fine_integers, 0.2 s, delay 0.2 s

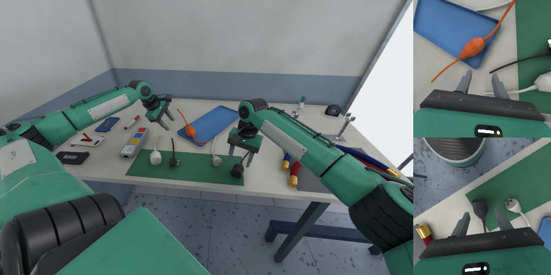R 545 253 75, -12 3 -99, -24 97 6, 59. L 522 627 97, 42 -14 -90, -88 -30 -36, 47. Camera 121 60 537, 60 51 -62, 64 -77 0
54528,25324,7531,3639,-30045,-632,5943,52238,62737,9711,-23400,17586,-6411,4741

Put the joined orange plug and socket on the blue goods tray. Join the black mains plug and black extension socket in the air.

54570,25272,7523,3639,-30051,-638,5943,45903,55990,8976,-25058,13905,-4448,4741
